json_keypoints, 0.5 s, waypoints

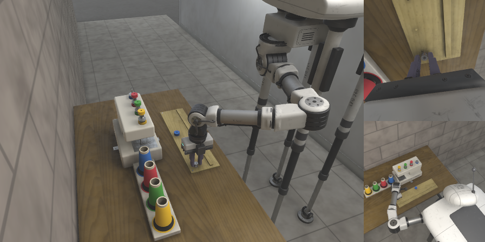R 640 171 31, 1 0 -100, -100 1 -1, 21. Base. Camera 949 869 775, -27 -77 -58, -94 33 0
{"arm": {"points": [638.7, 171.2, 150.6, 659.9, 171.2, 30.8, 619.3, 171.5, 30.4]}, "base": [0.0, 0.0, 0.000]}

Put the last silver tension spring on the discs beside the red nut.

{"arm": {"points": [639.9, 168.7, 167.6, 651.0, 168.6, 47.6, 630.8, 168.8, 47.5]}, "base": [-0.1, 0.0, 0.000]}
